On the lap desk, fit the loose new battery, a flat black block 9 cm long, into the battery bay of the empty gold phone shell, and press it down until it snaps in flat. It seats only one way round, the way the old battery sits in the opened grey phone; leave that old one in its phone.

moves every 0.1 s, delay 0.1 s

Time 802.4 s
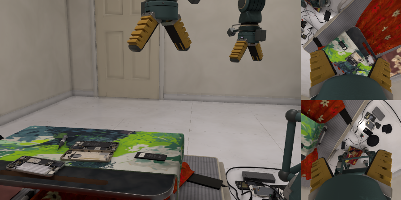C513 R584510476500600500582500557087e599382451 L506499391500600500418500443087e526369378

hold
R500503500 L500503500
R500509500e500509500 L500509500e500509500
R500516500e500516500 L500516500e500516499
R500518500e500518499 L500518500e501518499
R500511500e500511499 L500511500e501512500
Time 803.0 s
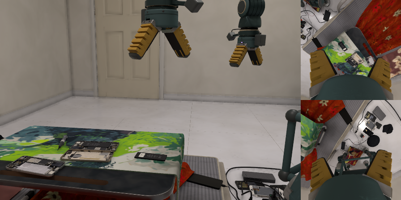C513 R584515476500600500582500557087e599386451 L506504391500600500418500443087e526373378

hold
hold
hold
L500501500
hold
L499503501500501500489
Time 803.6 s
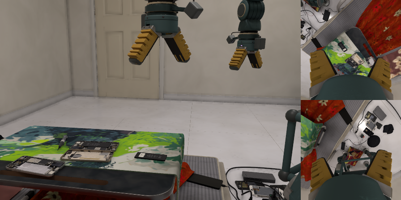C513 R584517476500600500582500557087e599389450 L506506391500600500418500443087e526376378

L499508504500503500500
L499517508500507500500
L498528514500513500500
L497536518500516500500
L496541522500518500500
